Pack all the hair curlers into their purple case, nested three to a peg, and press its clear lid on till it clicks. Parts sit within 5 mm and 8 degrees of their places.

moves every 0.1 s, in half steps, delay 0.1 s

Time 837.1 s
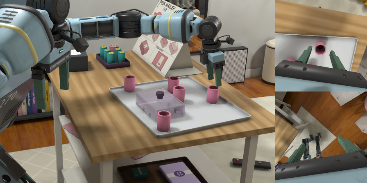C522 R456602491500600500472500404110e420584433 L578652645517598505526501403060e496602666

hold
hold
L500500503
hold
hold
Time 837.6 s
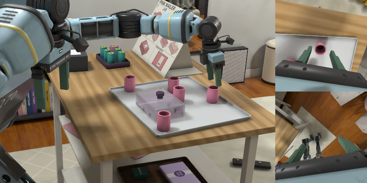C522 R456602491500600500472500404110e420584433 L578652645517598505526500403060e496602666

hold
L499522501
L497544503499500501493
L500548503
L501538501
L500520500
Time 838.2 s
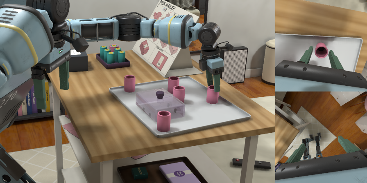C522 R456602491500600500472500404110e420584433 L578659646516599504526500403053e496605666

L500506500
hold
L500500500500500500488
hold
hold
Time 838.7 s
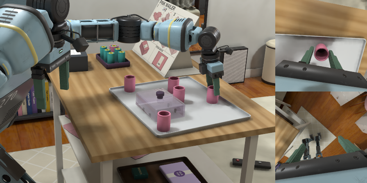C522 R456602491500600500472500404110e420584433 L578662646516599504526500403043e496606666

hold
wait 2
L499476501
L493450505e496470510
L480426519
L466418537500498500500
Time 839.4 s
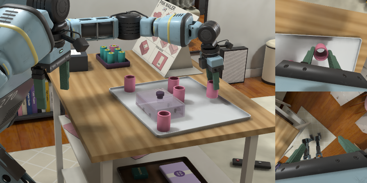C522 R456602490500600500472500404110e420584433 L577655647516599504526500403043e495603667

L450432554500492500500
L438450568500488500500
L431472575500486500500
L427486579500484500500
L427496579499484501500
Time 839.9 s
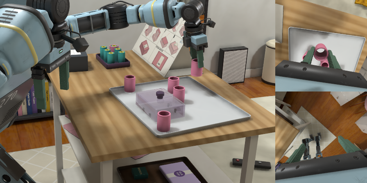C522 R456602491500600500472500404110e420584433 L562640664517598506535500406043e483598685

L427500579499484501500
L427500579500486500500
L424502579501486501500
L425502578500484503500
L427500579499484501500
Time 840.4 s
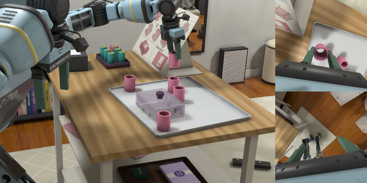C522 R456602491500600500472500404110e420584433 L541640686515598508548500412043e462600702

L427500579500484500500
L425500581500484500500
L424500579500486500500e422506523
L424500579500486500500e424510517
L427502579499484501500e431510513
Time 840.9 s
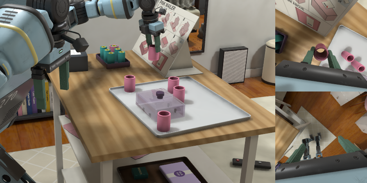C522 R456602490500600500472500404110e420584433 L521640708514598510560499420043e440601710

L427502579499484501500e432510508
L425502578501486501500
L424502579501486501500
L424500579500484500500
L425500578500484500500
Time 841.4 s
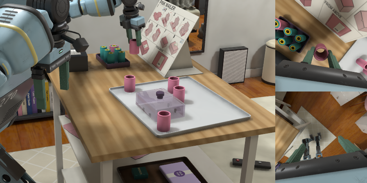C522 R456602490500600500472500404110e420584433 L500640730512599512571499430043e421603712

L425500578500484500500e455508496
L428500578500486500500
L427500579500484500500
L425500578501484501500
L427502577501486501500
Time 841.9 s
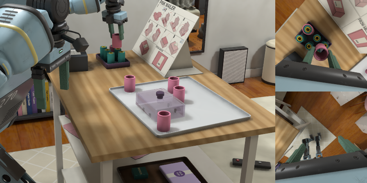C522 R456602491500600500472500404110e420584433 L480640752511599513581499441043e408604711

L431504572500486500500e486506498
L444504557500488500500e493508499
L463506540500492500500e496502499
L481504521e496496499
hold
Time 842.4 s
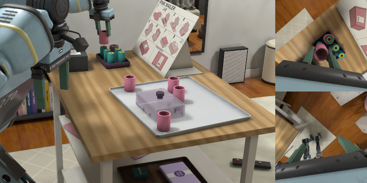C522 R456602491500600500472500404110e420584433 L465641768509599514587499450043e404604711

L500500500
hold
hold
hold
L500508497
L501518496
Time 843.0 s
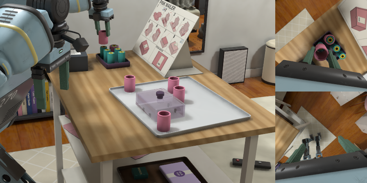C522 R456602491500600500472500404110e420584433 L465642768509599514586499450043e404604711

L500524497
L500528500
L500538500
L501546499
L501550499
